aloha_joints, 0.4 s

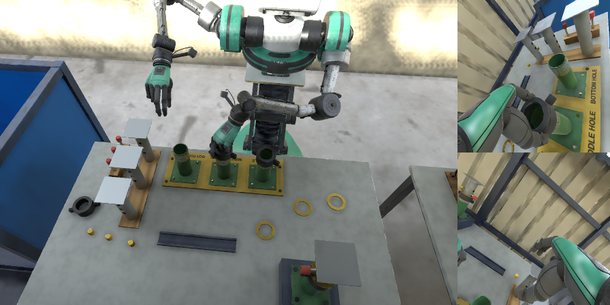R joints 48 121 -34 128 81 -20 37, 495 -372 390, 47 5 -88, 88 9 48, 79, tips 15 0 124, 24 93 125, 6 94 126, -10 40 66, -21 39 59. L joints 71 -1 -63 86 38 -80 28, 501 -180 200, 0 2 -100, -74 67 1, 70, tips 16 -5 125, 23 -93 128, 6 -88 125, -10 -43 56, -22 -42 51. Torso joints 208. Base. Camera 1138 -53 1074, -58 -9 -81, -14 99 -1
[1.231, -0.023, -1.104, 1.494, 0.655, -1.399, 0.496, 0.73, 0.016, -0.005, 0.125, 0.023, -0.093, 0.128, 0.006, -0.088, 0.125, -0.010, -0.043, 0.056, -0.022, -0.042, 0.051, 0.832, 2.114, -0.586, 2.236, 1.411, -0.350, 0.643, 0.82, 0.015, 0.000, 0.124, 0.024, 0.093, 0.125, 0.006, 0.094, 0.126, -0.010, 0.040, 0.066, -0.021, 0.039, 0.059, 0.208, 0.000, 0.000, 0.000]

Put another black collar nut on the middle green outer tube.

[1.223, -0.019, -1.111, 1.498, 0.645, -1.394, 0.499, 0.58, 0.017, -0.048, 0.116, 0.021, -0.083, 0.129, 0.006, -0.068, 0.122, -0.011, -0.043, 0.055, -0.021, -0.041, 0.051, 0.834, 2.116, -0.587, 2.239, 1.410, -0.350, 0.646, 0.81, 0.015, 0.000, 0.124, 0.023, 0.093, 0.125, 0.006, 0.094, 0.126, -0.010, 0.040, 0.066, -0.021, 0.040, 0.059, 0.208, 0.000, 0.000, 0.000]
